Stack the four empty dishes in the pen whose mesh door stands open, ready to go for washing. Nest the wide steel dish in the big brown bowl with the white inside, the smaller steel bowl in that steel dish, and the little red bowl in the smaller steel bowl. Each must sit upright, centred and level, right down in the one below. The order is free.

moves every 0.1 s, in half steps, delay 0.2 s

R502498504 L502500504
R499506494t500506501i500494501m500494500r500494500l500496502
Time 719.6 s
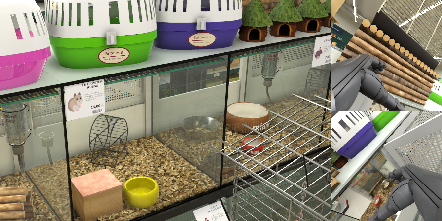C523 R505601698589526462457521412081t513490603i518589604m503590605r489590602l476588586e441643770 L579575738436506423432542560081t513510603i518411604m503410605r489410602l476412586e664590798

R494518480502502499500t500511501i500489501m500488500r500488500l500491504
R494536463507504492500t500511501i500487501m500488500r500488500
R498550446515508485500t500512500i500489500m500488500r500489500
R506558443523514479500t500511500i500489500m500488500r500488500l500493503
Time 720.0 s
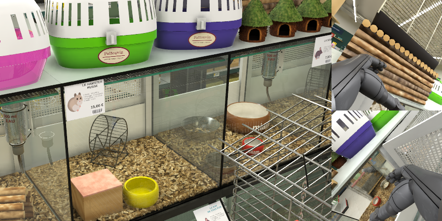C523 R504604694589525462456523413067t513499605i518578606m503579605r490579602l476580589e441643770 L579575738436506423432542560081t513510603i518411604m503410605r489410602l476412586e664590798

R513558443527518474500t500512500i500489500m500488500r500488500l500489502
R517554452528520471500t500507500i500493500r500492500l501491502
R521548459530520471500t501512499i500495500m500498500r500495500l501492500
R522544465530520471500t500501500m500498500l500499500e497484474
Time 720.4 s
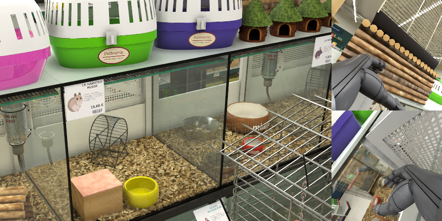C523 R506614684589518457454542422042t513512605i518566606m503566605r490566602l477570592e440641770 L579575738436506423432542560081t513510603i518411604m503410605r489410602l476412586e664590798

R523542467531520472500t500503500i500497500m500496500r500497500l500496500
R526540468531522472500t500510498i500493498m500495499l500496500
R529540469531522472500t502525493i500486497m500492498l500496500
R531540470531524472500t500503500i500498500m500498500
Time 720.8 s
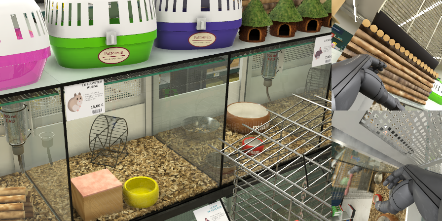C523 R509622677586511449455563437032t513518604i518561605m503562605r490563602l477565592e440638765 L579575738436506423432542560081t513510603i518411604m503410605r489410602l476412586e664590798

R534540470531524472500t499491502i500505501m500501501
R537542471530524475500
R539542472530524475500
R539542472530524475500m500501500
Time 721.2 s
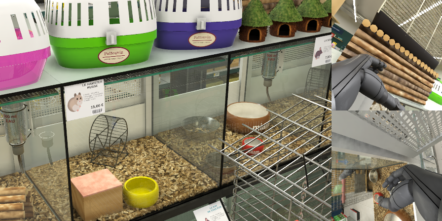C523 R515629671579507439459580456028t513520604i518560605m503561605r490562602l477564592e441634756 L579575738436506423432542560081t513510603i518411604m503410605r489410602l476412586e664590798

R542542473530524475500t500499500
R543542475531526477500 L500498504
R546542475531526477500
R547542477531526477500
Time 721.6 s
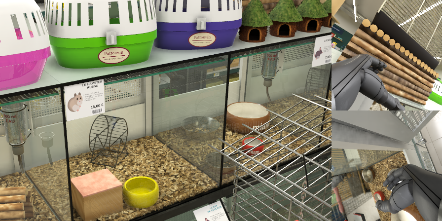C523 R522637665571508430467592477032t512517605i518562605m503562605r490562602l477564592e443631745 L579575738436506423432542560081t513510603i518411604m503410605r489410602l476412586e664590798

R548542479531526477500
R548542479532528479500
R549542481532528479500
R548542483533528480500
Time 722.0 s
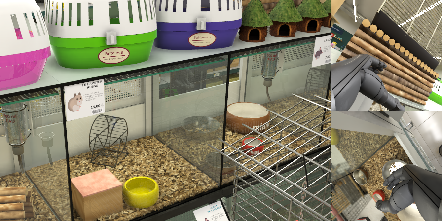C523 R530646659559514420480598502032t512517605i518562605m503562605r490562602l477564592e448630732 L579575738436506423432542560081t513510603i518411604m503410605r489410602l476412586e664590798

R547542486533528480500
R548540488532528483500
R547538491532528483500
R546538493533530485500
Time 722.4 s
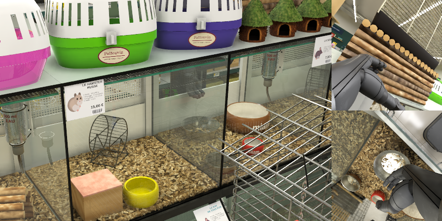C523 R538654656547524415494597524032t512517605i518562605m503562605r490562602l477564592e455631720 L579575738436506423432542560081t513510603i518411604m503410605r489410602l476412586e664590798

R544536497533530485500
R541536501534530487500
R539534504532528487500
R534534509532528487500e539500463
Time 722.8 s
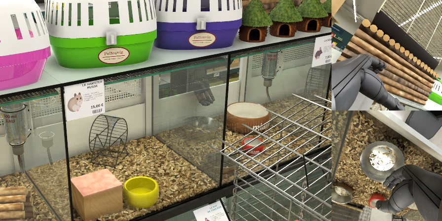C523 R545660655535536414507591541032t512517605i518562605m503562605r490562602l477564592e463632711 L579575738436506423432542560081t513510603i518411604m503410605r489410602l476412586e664590798

R532530513532530487500e536498469
R527528517535530488500
R522526520536530490500
R514524526535530493500
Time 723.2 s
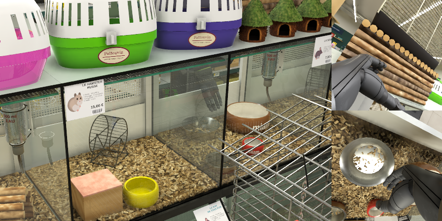C523 R550666656523551417522580555032t512517605i518562605m503562605r490562602l477564592e469632706 L579575738436506423432542560081t513510603i518411604m503410605r489410602l476412586e664589798

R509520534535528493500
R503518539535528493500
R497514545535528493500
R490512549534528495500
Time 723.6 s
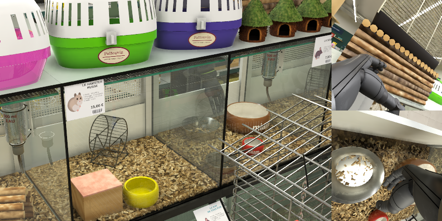C523 R551671661512567427536566566032t512517605i518562605m503562605r490562602l477564592e472632704 L579575738436506423432542560081t513510603i518411604m503410605r489410602l476412586e664589798

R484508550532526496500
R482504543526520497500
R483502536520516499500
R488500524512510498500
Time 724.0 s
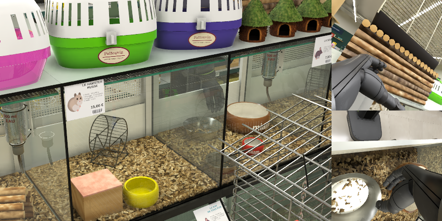C523 R549673669503579439549552570032t512517605i518562605m503562605r490562602l477564592e471633705 L579575738436506423432542560081t513510603i518411604m503410605r489410602l476412586e664589798

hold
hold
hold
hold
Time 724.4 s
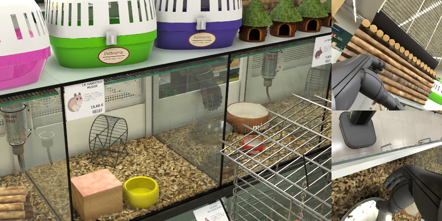C523 R547674672501583444552547571032t512517605i518562605m503562605r490562602l477564592e469632706 L579575738436506423432542560081t513510603i518411604m503410605r489410602l476412586e664589798

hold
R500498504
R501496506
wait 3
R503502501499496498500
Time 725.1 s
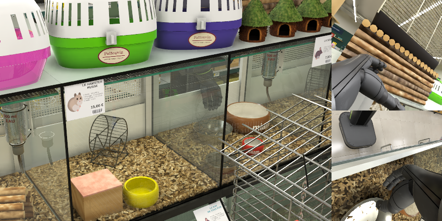C523 R547674672501583444552547571032t512517605i518562605m503562605r490562602l477564592e469632706 L579575738436506423432542560081t513510603i518411604m503410605r489410602l476412586e664589798

R505506497498490496500
R508510494497482495500
R509510491497474495500
R509506486497468495500
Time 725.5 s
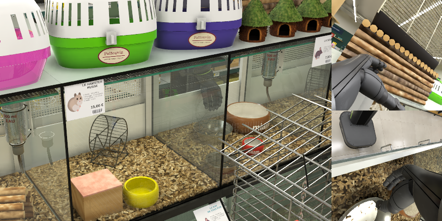C523 R548675672506582443549547573032t512517605i518562605m503562605r490562602l477564592e469633706 L579575738436506423432542560081t513510603i518411604m503410605r489410602l476412586e664589798

R508504485499462498500
R506500486501460502500
R505498488502460504500e521492484 Le502504499
R503494489503464505500e519486485 Le502506499
